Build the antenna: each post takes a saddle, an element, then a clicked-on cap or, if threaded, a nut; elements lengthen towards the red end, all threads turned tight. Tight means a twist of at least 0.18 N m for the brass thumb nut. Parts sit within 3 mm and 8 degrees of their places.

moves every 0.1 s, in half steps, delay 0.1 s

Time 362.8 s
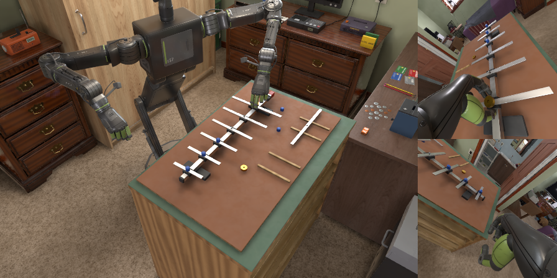C543 R410726493499600502575502434015t518526607i517568607m506543574r490540566l479539560e334679556 L551743566500600501520499598032t515477624i524430625m507430625r490460566l479461559e576670658

L500500500500436500500e505534505
L500498500500428500500
L502498500498420500500
L502500498498410500500
L500498498498400500500
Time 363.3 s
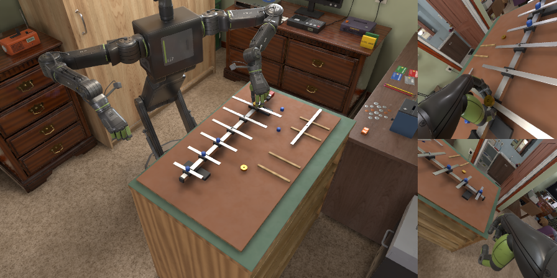C543 R410726493499600502575502434015t518526607i517568607m506543574r490540566l479539560e334679556 L551743566499600501451499587032t515477624i524430625m507430625r490460566l479461559e578676652

L500498500498396500500e497504395
L500498500500394500500
L500498500500394500500e481502386
L498498500500394502500e475488395
L500500502502394502500e466462401
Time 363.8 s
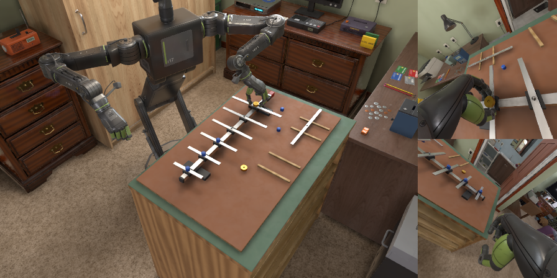C543 R410726492499600502575502434015t518526607i517568607m506543574r490540566l479539560e334679556 L551743566499600499400499506032t515477624i524430625m507430625r490460566l479461559e575677624

L502498502502394502500e459442412
L500496502500416500500e466448439
L500496502500460500500
hold
hold
